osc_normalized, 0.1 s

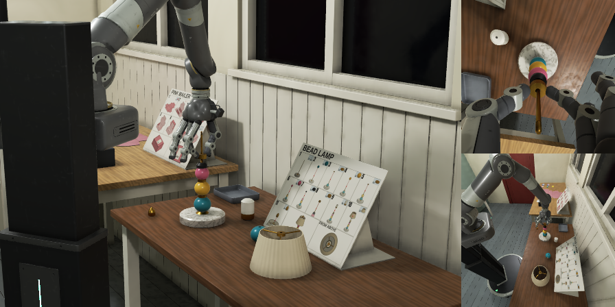R 636 -36 241, 0 0 -100, -89 45 0, 25, tips 0 -25 176, 30 94 176, 0 22 178, -30 94 176. Base. Camera -1378 -1000 749, 90 38 -23, 39 -92 0

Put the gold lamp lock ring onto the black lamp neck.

[0.002, 0.000, -0.022, 0.000, 0.000, 0.000, 0.87, 0.000, 0.000, 0.000, 0.000, 0.000, 0.000, 0.000, 0.000, 0.000, 0.000, 0.000, 0.000, 0.000, 0.000, 0.000]
